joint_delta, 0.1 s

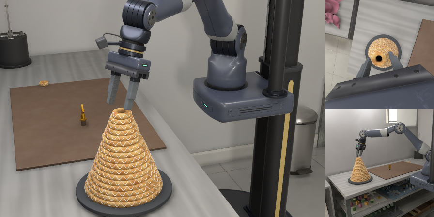R joints -44 53 38 -5 69 15, 570 461 258, 30 18 -94, 50 -87 0, 52. Torso joints 526. Base. Camera 808 1578 725, -28 -88 -39, -95 30 0

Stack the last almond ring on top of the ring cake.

R538443578506474482498 B500500500
